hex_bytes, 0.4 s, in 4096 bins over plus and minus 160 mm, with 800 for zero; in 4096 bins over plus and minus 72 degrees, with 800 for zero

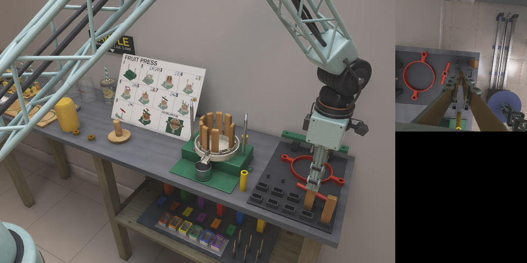R 327 623 652, 0 100 0, -53 0 -85, 11. Camera 737, -1 56 83, 100 2 0

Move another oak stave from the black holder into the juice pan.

8048006D1800800800F36
